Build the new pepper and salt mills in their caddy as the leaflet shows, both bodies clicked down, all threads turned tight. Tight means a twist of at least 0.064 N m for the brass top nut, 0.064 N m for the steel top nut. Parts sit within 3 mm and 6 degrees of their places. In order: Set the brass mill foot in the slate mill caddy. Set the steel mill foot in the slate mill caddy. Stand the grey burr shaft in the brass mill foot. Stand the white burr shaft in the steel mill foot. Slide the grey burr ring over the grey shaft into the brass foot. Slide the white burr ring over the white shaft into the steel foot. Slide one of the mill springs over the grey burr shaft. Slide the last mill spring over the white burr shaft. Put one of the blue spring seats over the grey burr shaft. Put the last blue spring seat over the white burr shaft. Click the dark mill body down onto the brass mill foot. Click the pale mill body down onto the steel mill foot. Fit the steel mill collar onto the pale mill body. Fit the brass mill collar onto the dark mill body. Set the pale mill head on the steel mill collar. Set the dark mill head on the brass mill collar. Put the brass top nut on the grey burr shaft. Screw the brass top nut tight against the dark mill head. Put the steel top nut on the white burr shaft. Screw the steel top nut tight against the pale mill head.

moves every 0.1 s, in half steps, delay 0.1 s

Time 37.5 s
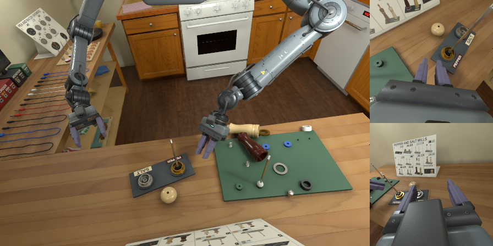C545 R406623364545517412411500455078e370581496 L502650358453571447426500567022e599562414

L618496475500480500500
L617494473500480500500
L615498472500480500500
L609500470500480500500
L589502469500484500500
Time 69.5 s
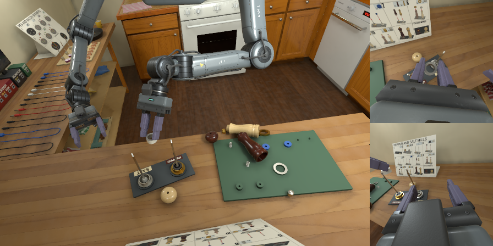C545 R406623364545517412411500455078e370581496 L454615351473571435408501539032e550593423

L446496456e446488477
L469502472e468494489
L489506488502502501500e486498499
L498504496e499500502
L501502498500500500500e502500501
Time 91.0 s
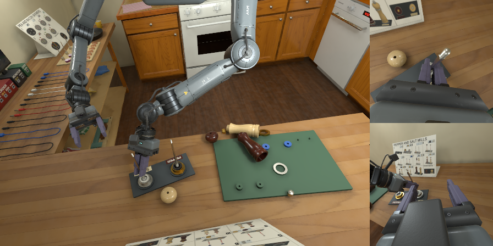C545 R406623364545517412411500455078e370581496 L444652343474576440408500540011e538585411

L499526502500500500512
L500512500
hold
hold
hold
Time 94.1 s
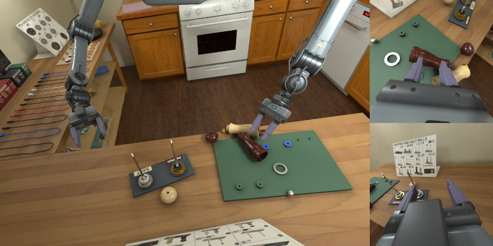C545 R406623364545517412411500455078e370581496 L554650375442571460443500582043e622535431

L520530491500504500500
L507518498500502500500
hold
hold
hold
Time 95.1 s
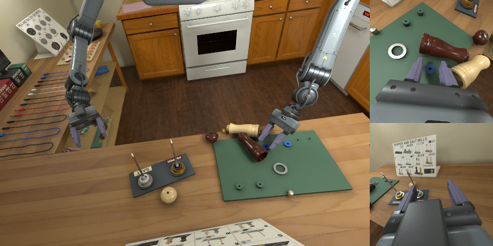C545 R406623364545517412411500455078e370581496 L561662373440570462446500584043e619544429

L500516500
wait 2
L500500500500500500460
L500500500500500500460
L500500500500500500460
hold
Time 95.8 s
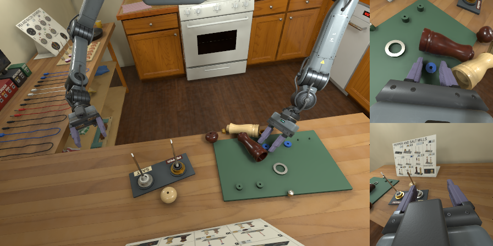C545 R406623364545517412411500455078e370581496 L561664373440570462446500584043e618545429

L500500500500500500462
hold
hold
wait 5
L500484500
L497466500
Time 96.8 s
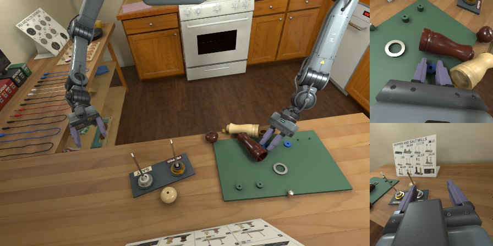C545 R406623364545517412411500455078e370581496 L561663373440570462446500584026e618545429

L491456498
L478452495
L451450491500498500500
L429450486500496500500
L409450483500494500500
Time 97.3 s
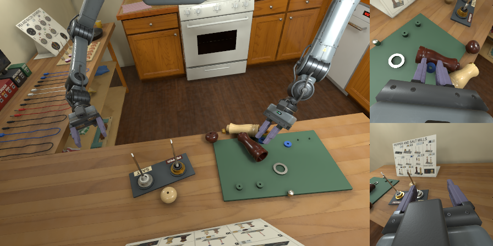C545 R406623364545517412411500455078e370581496 L553651372441571461445500584026e621537430

L399450482500494500500
L393450483500494500500
L394452481500494500500
L394450481500496500500e475522464
L394450481500494500500
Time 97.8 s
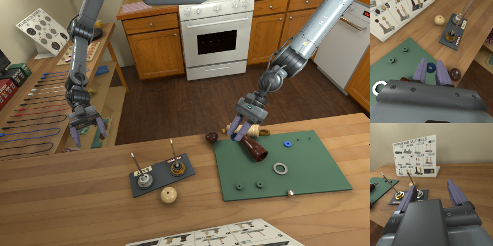C545 R406623364545517412411500455078e370581496 L524637367443571458440500580026e618540426

L393450480500494500500
L393452483500494500500
L394450481500494500500
L397450481500494500500
L409458483500496500500
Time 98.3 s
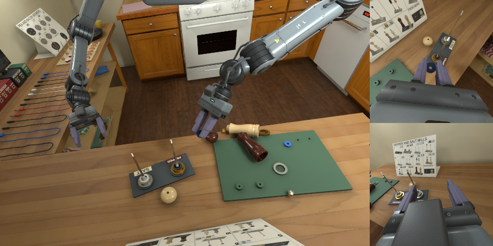C545 R406623364545517412411500455078e370581496 L492622361446571454435500576026e602552410

L423468487500496500500
L448484491
L468496495500498500500
L487500497
hold
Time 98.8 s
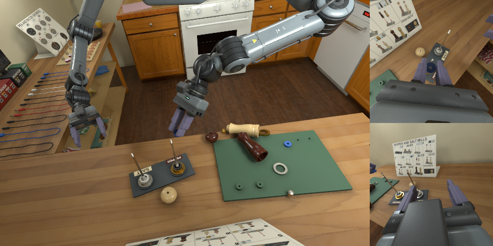C545 R406623364545517412411500455078e370581496 L479617359447571453434500575026e592556404

hold
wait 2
L492502494
L483502489
L479500485
L480502486
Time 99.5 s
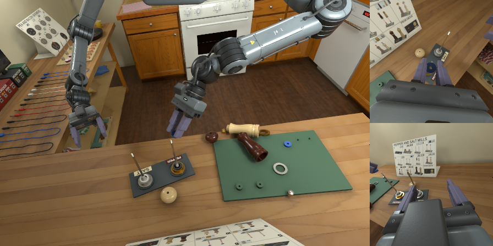C545 R406623364545517412411500455078e370581496 L477618358447571453434500575026e590557403

L485504490
L491504492
L495506496499500502500
L498508499
L500512500
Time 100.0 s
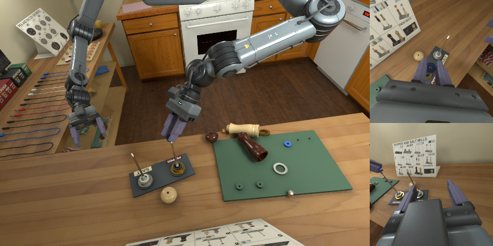C545 R406623364545517412411500455078e370581496 L474619355447570453434500575026e587559401

L500512500
L500516500
L500522500
L499532502
L500544500
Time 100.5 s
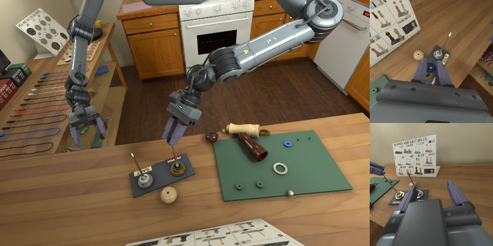C545 R406623364545517412411500455078e370581496 L474623355447570453434500575026e586560402

L500558500
L502572501
L500576503500500500500
L500576500
L500564500
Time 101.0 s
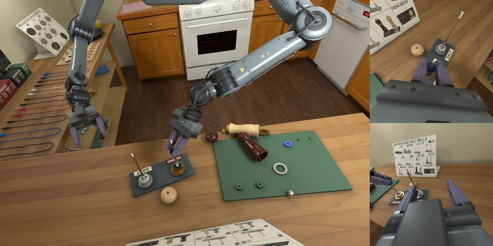C545 R406623364545517412411500455078e370581496 L474640355447570453434500575026e583567405

L502550501
L500534500
L500522500500500500512
L500512500
hold
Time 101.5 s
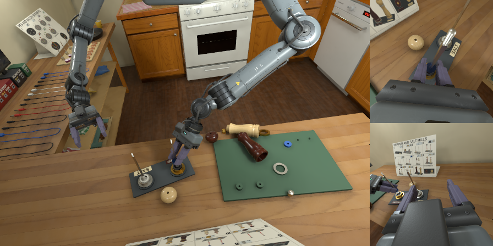C545 R406623364545517412411500455078e370581496 L473653355447570453434500575026e579572406

hold
hold
hold
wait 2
L512490510
L525480520
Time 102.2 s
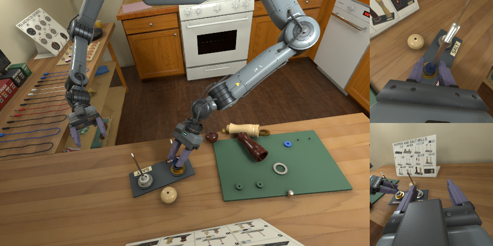C545 R406623364545517412411500455078e370581496 L473653355447570453434500575038e579572406

L538476526500498500500
L547476525500496500505
L570476521500490500500e560466518
L596476518500482500500
L613478516500478500500
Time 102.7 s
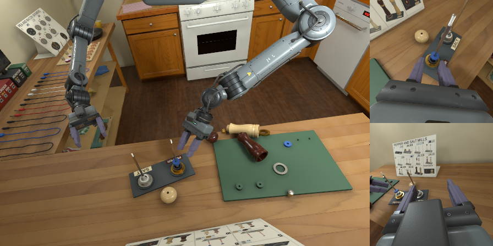C545 R406623364545517412411500455078e370581496 L489646362450570450429500571038e596563412

L618484516500478500500
L621488513500476500500
L624492512500476500500
L622496514500476500500
L624500515500476500500
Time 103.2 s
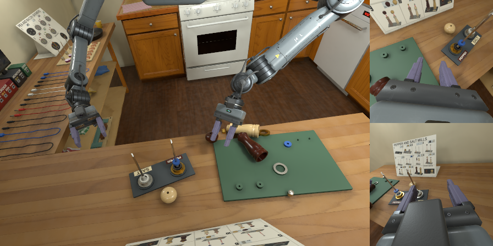C545 R406623364545517412411500455078e370581496 L519642366461570441417500555043e611552421

L624502515500476500500
L625506514500476500500
L622510514500476500500
L622514514500476500500
L621520516500476500500
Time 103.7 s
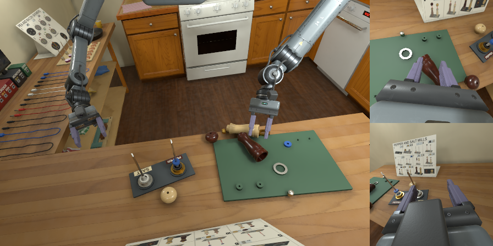C545 R406623364545517412411500455078e370581496 L553643369475570433406500535043e621538431

L614528515500478500500
L594536511500482500500
L568540508501486498500
L539538506501492498500
L519532502498496499500
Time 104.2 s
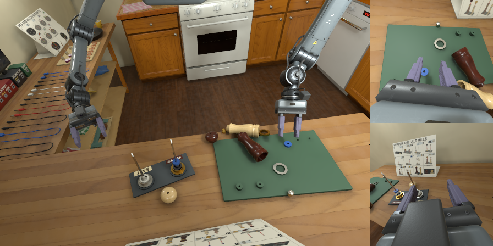C545 R406623364545517412411500455078e370581496 L581651373488571430401500517043e623535434

L507520501
hold
hold
hold
hold
L500518500
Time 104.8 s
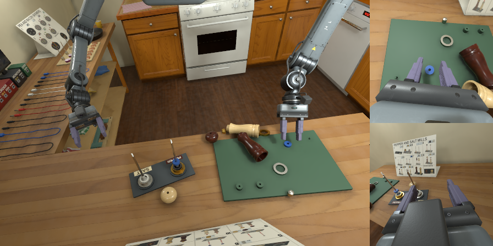C545 R406623364545517412411500455078e370581496 L584656373490570430401500515043e622539434

L500534500
L499536502
L500530500e489522491
L502518501
L498504499
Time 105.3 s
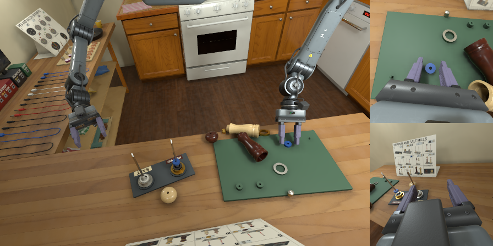C545 R406623364545517412411500455078e370581496 L584664373490570430401500515043e620545432

hold
L500500500500500500460
L500500500500500500460
L500500500502500501460
hold
L501500498500500500500
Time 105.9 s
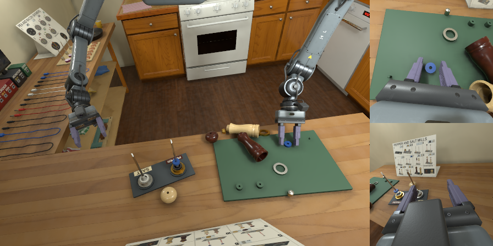C545 R406623364545517412411500455078e370581496 L584664373489571430401500515030e620545432

L500500500500500500470
hold
hold
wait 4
L500484500
L497464500
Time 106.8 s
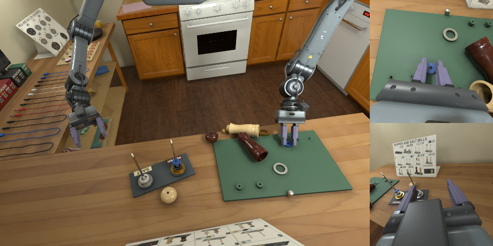C545 R406623364545517412411500455078e370581496 L583663373489571430401500515025e620545432

L487452494
L469448490500502500500
L440440485500504500500
L417434479500504500500
L402434475500506500500
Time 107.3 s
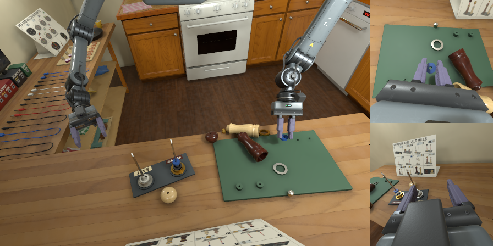C545 R406623364545517412411500455078e370581496 L574649371488571430401500517025e622536433

L396438473500506500500
L393440473500506500500
L392440472500506500500
L389444472500506500500
L387452471500506500500
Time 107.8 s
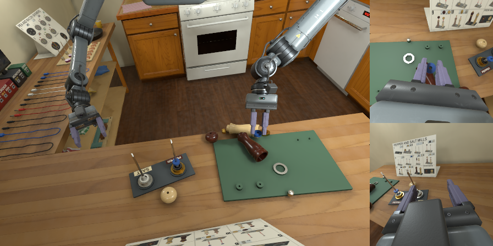C545 R406623364545517412411500455078e370581496 L545632363485571431402500522025e620537429

L385458471500506500500
L383464470500506500500e448548443
L380472470502506501500
L379478469502508501500
L380484470500508500500
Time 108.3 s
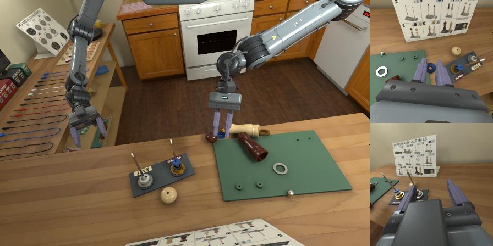C545 R406623364545517412411500455078e370581496 L512621355480571432404500528025e607551415

L380490470500506500500
L379494469500506500500
L377494470500506500500
L379492472500506500500
L380492470500508500500
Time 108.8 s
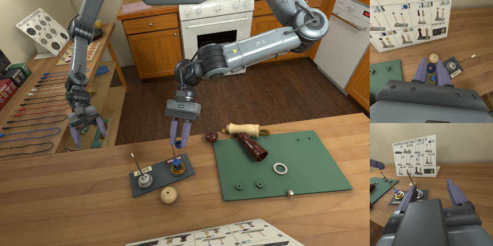C545 R406623364545517412411500455078e370581496 L475619346476571434406500534025e574568400

L382492471500508500500
L389492472500506500500
L408492477499504502500
L433492484499504502500
L459500490
